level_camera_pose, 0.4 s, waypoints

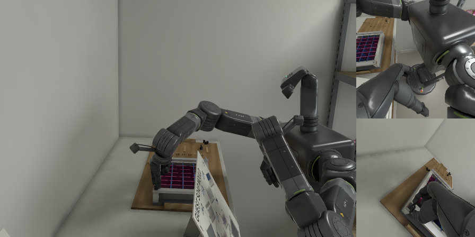R -63 567 1218, -1 100 1, -20 -1 98, 7, tips 5 30 123, 17 61 125, 6 43 73, -10 41 64, -21 40 58. L 362 458 1019, 55 81 -18, 12 -29 -95, 96, tips 15 12 123, 21 -106 124, 4 -106 125, -13 -107 122, -28 -104 102. Base. Camera 659, 1 25 97, 100 -4 0
R484642555499600501480499598007t500500500i500500500m500500500r500500500l500500500 L590615505555581482512471405096t500500500i500500500m500500500r500500500l500500500 B500500500

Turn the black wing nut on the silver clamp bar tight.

R484642554499600501486499599008t510500501i498503500l500500499 L591615505556581482513470405096
